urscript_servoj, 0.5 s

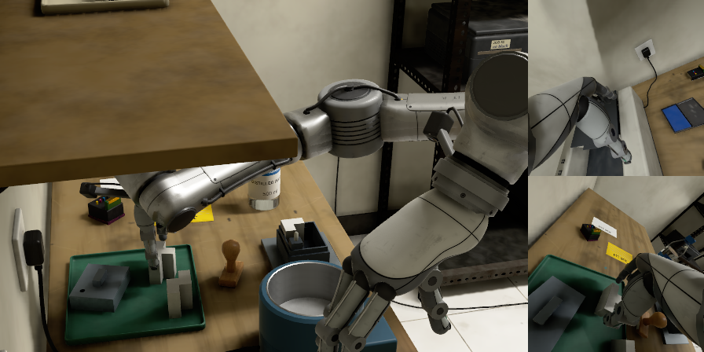R joints 63 61 -65 58 61 -107 132, 654 -646 61, 0 0 -100, -59 -81 0, 45, tips 12 8 134, 16 92 135, 7 47 80, -10 44 71. L joints 102 36 -63 78 -110 90 -118, 673 -27 318, 0 0 -100, -100 0 0, 104, tips 9 10 133, 25 -112 135, 6 -113 135, -11 -113 131. Torso joints 633. Base. Camera 1039 397 773, -44 -77 -47, -87 49 0
servoj([1.1040, 1.0690, -1.1386, 1.0086, 1.0686, -1.8714, 2.3109]) # right
rq_move(144) # right
set_thumb([0.012, 0.008, 0.134]) # right
set_index([0.016, 0.092, 0.135]) # right
set_middle([0.007, 0.047, 0.080]) # right
set_ring([-0.010, 0.044, 0.071]) # right
servoj([1.7745, 0.6321, -1.1031, 1.3657, -1.9211, 1.5661, -2.0613]) # left
rq_move(0) # left
set_thumb([0.009, 0.010, 0.133]) # left
set_index([0.025, -0.112, 0.135]) # left
set_middle([0.006, -0.113, 0.135]) # left
set_ring([-0.011, -0.113, 0.131]) # left
set_torso([0.633])
set_base([0.000, 0.000, 0.0000])

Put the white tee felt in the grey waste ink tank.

servoj([1.1006, 1.0669, -1.1386, 1.0067, 1.0672, -1.8673, 2.3119]) # right
rq_move(153) # right
set_thumb([0.012, 0.011, 0.134]) # right
set_index([0.016, 0.085, 0.135]) # right
set_base([0.000, 0.000, -0.0003])
